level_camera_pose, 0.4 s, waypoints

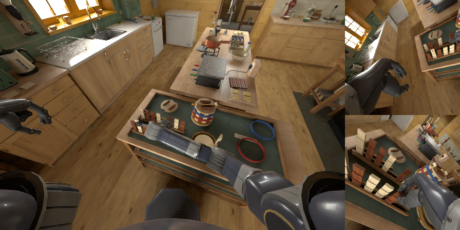R -54 639 369, 0 100 0, 35 0 94, 6, tips 15 36 125, 24 57 126, 6 57 126, -10 40 66, -21 39 59. L -432 318 205, 0 100 0, 0 0 -100, 23, tips 15 -28 124, 24 -66 125, 6 -65 125, -10 -40 66, -21 -39 59. Base. Head 0 52. Camera 771, 0 78 62, 100 0 0
R487660342500600500535500594006t500500500i500500500m500500500r500500500l500500500 L392580301500600500500500400023t500500500i500500500m500500500r500500500l500500500 B500500500 E500500

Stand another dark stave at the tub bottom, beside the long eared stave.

R487648342500600500531500595000t501513495i499494498m500494497r500500496l501501495 L392579301500600500500500400023i499500500l500500501
